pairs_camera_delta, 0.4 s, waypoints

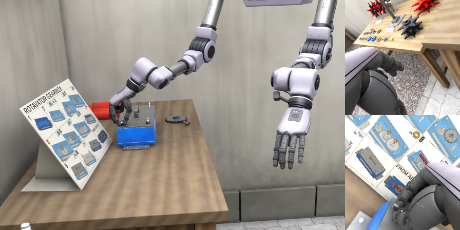R -196 28 1501, 5 95 29, -100 6 -3, 3, tips 16 35 123, 21 51 124, 5 55 125, -11 41 62, -27 38 57. L 324 116 1117, 5 96 29, 55 -27 79, 96, tips 15 12 123, 26 -105 124, 5 -106 125, -16 -106 122, -40 -102 103. Base. Camera 1369, -5 -96 -29

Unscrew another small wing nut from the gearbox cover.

R: position x=+4 y=-1 z=+1 rotation rx=-2.4 ry=-36.5 rz=-11.2 grip=-3 thumb thumb_x=+5 thumb_y=+42 thumb_z=-27 index index_x=-2 index_y=-24 index_z=-13 middle middle_x=+0 middle_y=-26 middle_z=-16 ring ring_x=+0 ring_y=+0 ring_z=-4 little little_x=+0 little_y=+0 little_z=-2 | L: position x=+0 y=+0 z=+0 | base forward=+0 left=+0 turn_left=+0.1
